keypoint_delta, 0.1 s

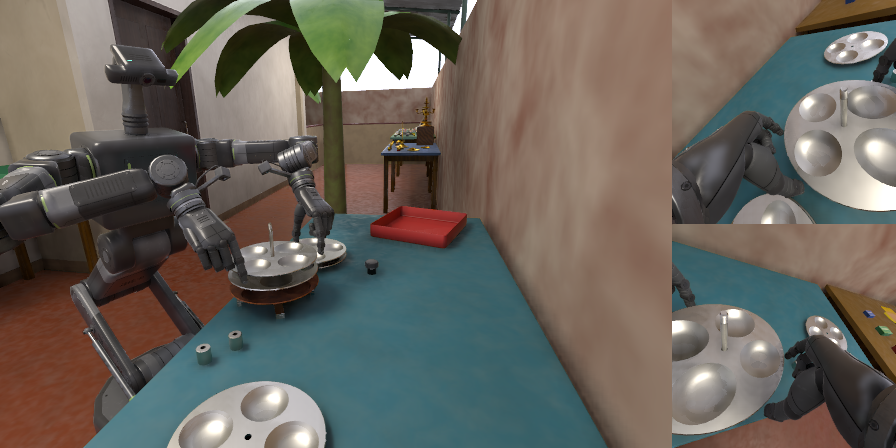R -223 300 669, 15 98 15, 69 1 -72, 53, tips 15 1 124, 15 95 126, 6 43 74, -10 41 65, -21 39 59. L -76 300 809, -15 98 -14, -69 0 72, 54, tips 15 0 125, 15 -94 126, 6 -44 74, -10 -41 66, -21 -39 59. Base. Camera 407, -1 30 96, 100 3 0

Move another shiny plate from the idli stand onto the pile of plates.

R505501506504501496498500503t500503500i500497499m500500501r500500501l500500500 L494501495502500496496500503t500496500i500503500m500500501r500501500l500501499 B500500500
